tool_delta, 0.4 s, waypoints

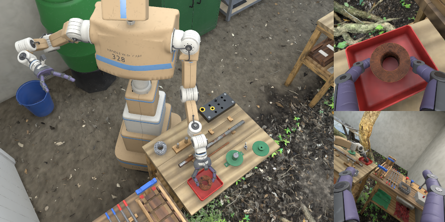R -516 1053 790, 78 7 -62, -54 -43 -72, 126, tips 0 -74 146, 0 74 147. L 185 1464 451, 17 74 -65, -97 0 -25, 66, tips 0 43 146, 0 -39 146. Base. Camera 1500, -1 85 52, 100 1 0

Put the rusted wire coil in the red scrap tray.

R500500500500500500500 L501500498500500500517t500511500i500487500 B500500500
